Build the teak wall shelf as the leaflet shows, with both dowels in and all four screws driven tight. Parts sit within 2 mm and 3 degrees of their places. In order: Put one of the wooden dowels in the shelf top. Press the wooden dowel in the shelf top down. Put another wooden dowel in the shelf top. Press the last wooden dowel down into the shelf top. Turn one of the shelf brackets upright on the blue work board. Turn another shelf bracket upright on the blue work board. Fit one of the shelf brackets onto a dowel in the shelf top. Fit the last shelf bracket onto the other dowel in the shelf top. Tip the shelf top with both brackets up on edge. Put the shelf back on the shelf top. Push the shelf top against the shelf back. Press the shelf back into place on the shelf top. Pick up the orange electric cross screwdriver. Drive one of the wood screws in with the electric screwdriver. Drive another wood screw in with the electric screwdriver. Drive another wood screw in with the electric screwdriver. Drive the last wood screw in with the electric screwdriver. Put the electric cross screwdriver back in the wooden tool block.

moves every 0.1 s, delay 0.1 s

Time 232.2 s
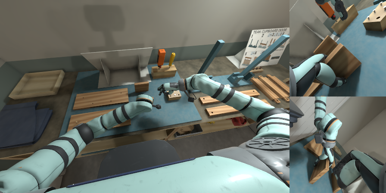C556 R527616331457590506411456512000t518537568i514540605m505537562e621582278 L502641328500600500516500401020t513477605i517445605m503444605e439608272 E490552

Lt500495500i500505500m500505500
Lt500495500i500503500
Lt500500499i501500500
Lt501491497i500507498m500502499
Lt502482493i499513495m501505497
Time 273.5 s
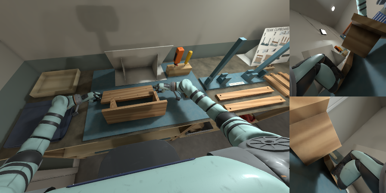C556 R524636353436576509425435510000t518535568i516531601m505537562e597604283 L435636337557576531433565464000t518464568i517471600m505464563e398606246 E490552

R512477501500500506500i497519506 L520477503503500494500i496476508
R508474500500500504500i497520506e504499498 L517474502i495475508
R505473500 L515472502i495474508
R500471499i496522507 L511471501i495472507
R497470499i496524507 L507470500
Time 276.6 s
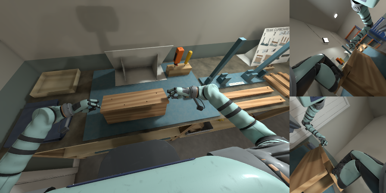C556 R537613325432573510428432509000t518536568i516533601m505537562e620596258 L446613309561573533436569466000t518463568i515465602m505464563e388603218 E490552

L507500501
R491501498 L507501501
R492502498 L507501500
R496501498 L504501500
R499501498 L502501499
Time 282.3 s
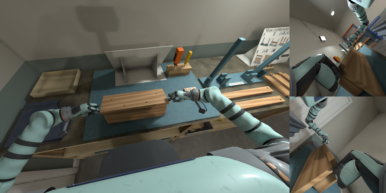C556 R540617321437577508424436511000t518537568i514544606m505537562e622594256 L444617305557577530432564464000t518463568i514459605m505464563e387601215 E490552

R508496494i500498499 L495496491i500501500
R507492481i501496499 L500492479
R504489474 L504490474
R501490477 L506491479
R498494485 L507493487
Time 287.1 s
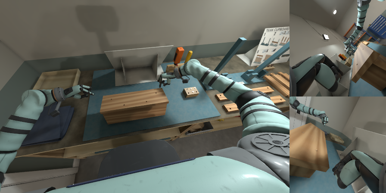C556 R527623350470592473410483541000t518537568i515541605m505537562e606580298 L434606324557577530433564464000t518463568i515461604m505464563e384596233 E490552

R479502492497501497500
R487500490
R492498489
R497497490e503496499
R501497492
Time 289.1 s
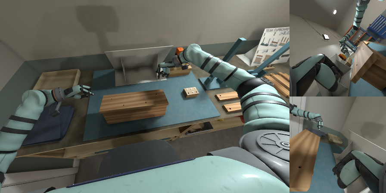C556 R528603357472592471410486542000t518537567i515541605m505537562e605568303 L434607324557577530433564464000t518463568i515461604m505464563e384596233 E490552

R503490501
R501497500
hold
hold
hold
R507496477506499505500 L500506509500503500500
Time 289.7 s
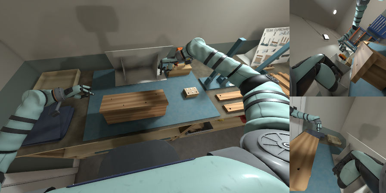C556 R529600357472592471410486542000t518537567i515541605m505537562e606567304 L434607324557577530433564463000t518463568i515461604m505464563e384596233 E490552

R514492455512497510500 L500513520500506500500
R517491448514496512500 L502514522501506500500
R517491448513496512500 L502513519501505501500
R516491448513496512500 L503511513500503501500
R514493448513496512500e527503446 L504509508500502501500
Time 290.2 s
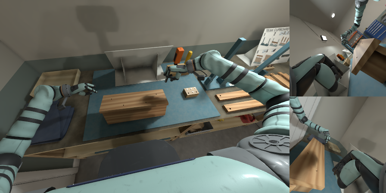C556 R536597335457590490413462532000t518537567i515541605m505537562e626569278 L435614333559576525429565471000t518463568i515461604m505464563e389598246 E490552

R510500452512496512500e518511449 L507508505
R506508458511496511500 L509508504500500500500
R500519463511496510500 L510508503
R495528468510497509500 L511508501
R492527478507498506500 L510506500
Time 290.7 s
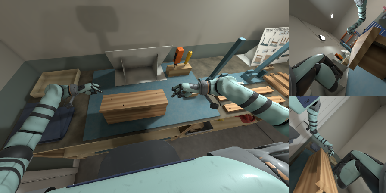C556 R539600314441581505421441517000t518537567i515541605m505537562e631578256 L439619337560576524429565471000t518463568i515461604m505464563e393600250 E490552

R491522488503499503500 L508503499
R491516495501499501500 L507501498e499500500
R493511498 L507500497
R496506501 L504499495
R498502504 L502498493
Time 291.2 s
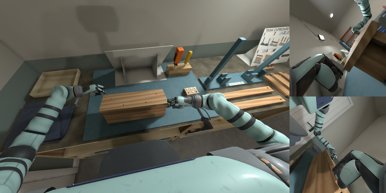C556 R534612308436576509424436511000t518537567i515541605m505537562e626591248 L444621336560577524429564471000t518463568i515461604m505464563e394601249 E490552

R499500504 L501497494
R500499504 L500497495
R500499503 L500498495
R500500502 L500498496
R501500502 L500498497
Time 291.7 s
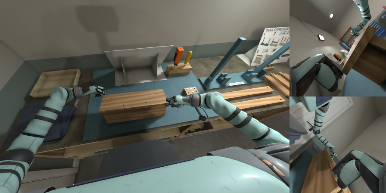C556 R534612311436577509424436511000t518537567i515541605m505537562e625592251 L444620333560577524429564471000t518463568i515461604m505464563e393602247 E490552

R501499502
R501499502 L500498498
R501499501 L500498498
R501499501 L500498498
R501499501
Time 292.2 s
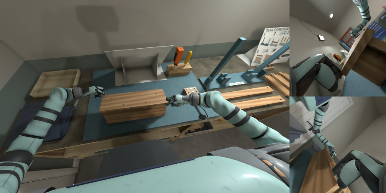C556 R534613312436577509424436511000t518537567i515541605m505537562e625592251 L444620333560577524429564471000t518463568i515460604m505464563e393602246 E490552

L500499498i500499500
hold
hold
R500499500 L501498498i500498501
L502498497
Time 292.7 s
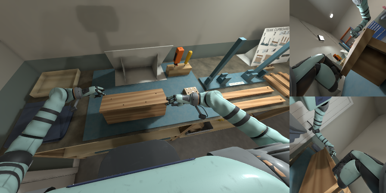C556 R534613312436577509424436511000t518537567i515541605m505537562e625592251 L444620332560577524429564471000t518463568i515461604m505464563e392602246 E490552

R501499500 L502498497
R501499501 L501498497
Li499499500
hold
hold
R503496495 L497499502
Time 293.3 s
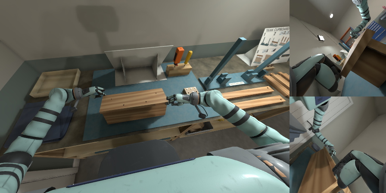C556 R535613313436577509424436511000t518537567i515540605m505537562e624592252 L445620332560577524429564471000t518463568i514460605m505464563e392602245 E490552

R508494493500499500500 L493499505
R516495498 L486499502
R521496504500498500500e505491498 L482499496i500498501
R517497506 L485499494i500499501
R510499508 L491498493
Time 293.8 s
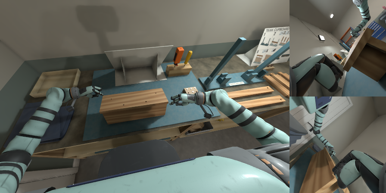C556 R541612313436577508424436509000t518537567i515540605m505537562e626589249 L439620332560576524429564471000t518463568i515461604m505464563e391601246 E490552

R503501513500499500500 L496498488
R499503520500498500500 L500496482
R495506531500498500500 L503494474
R493509541500498499500 L506493467500500500500
R492510545500497499500 L505493471
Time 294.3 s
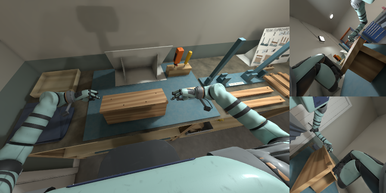C556 R543614323436576506424435507000t518537567i515540605m505537562e623592259 L438619324559577524429564471000t518463568i515461604m505464563e388601237 E490552

R492509545501497500500 L506494479
R492509544501498500500 L507496486
R492508540501498499500e471507535 L508497492
R493505526e478506524 L507498496
R492502512 L506498498
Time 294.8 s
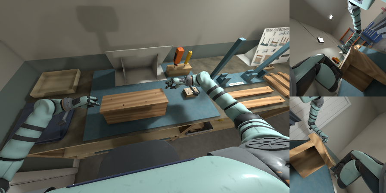C556 R538620349435576501424435502000t518537567i515540605m505537562e607597283 L442617314559577525429564471000t518463568i515461604m505464563e387601227 E490552

R489500503
R485500499 L503498499
R486500498
R490499497500500500500 L502499500
R493498495
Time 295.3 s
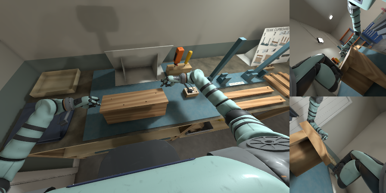C556 R531621351436577502423436502000t518537567i515540605m505537562e603598285 L443617314559577524429564471000t518463568i515462604m505464563e387601228 E490552

R497498494
R500498495
hold
Li499497501
hold
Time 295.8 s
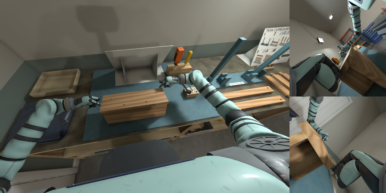C556 R530620349436577502423436502000t518537567i515540605m505537562e604599284 L444617314559577524429564471000t518463568i515461604m505464563e387601228 E490552

Li499497501
Li499496501
hold
R500499499 Li499496501
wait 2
Li499495501
L494499501
L488500504i499495502
L490500507i500498501
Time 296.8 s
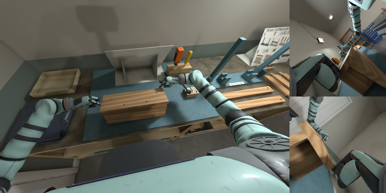C556 R530620349436577502423436502000t518537567i515540605m505537562e604599284 L442617314560577524429564471000t518463568i514460604m505464563e387601228 E490552

L494501510i500501500
L495503521
L494505532
L495505533
L496503527
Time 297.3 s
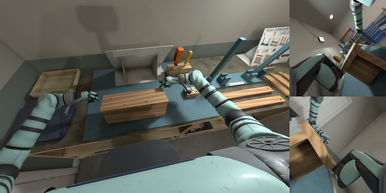C556 R530620349436577502423436502000t518537567i515540605m505537562e604599284 L438619326560576524429565471000t518463568i514460605m505464563e390601241 E490552

L500501518
L505500510
L511500506
L514499505
L512499502
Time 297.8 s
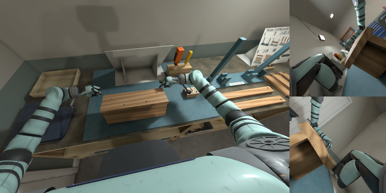C556 R530620349436577502423436502000t518537567i515540605m505537562e604599283 L440621334560577524429564471000t518463568i514460605m505464563e393601247 E490552

L508498500
L506497497
L505497494e497498497
R500498497 L503497493
R501498495 L501498493
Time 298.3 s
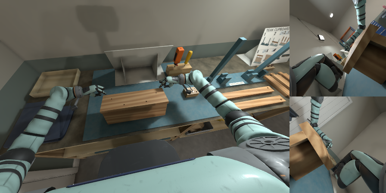C556 R530621349436577502423436502000t518537567i515540605m505537562e604599283 L444620334559577524429564471000t518463568i514460605m505464563e393601247 E490552

R501498495 L501498495
R501498496 L501498496
L500498497
R500498498 L500498497
R500497497
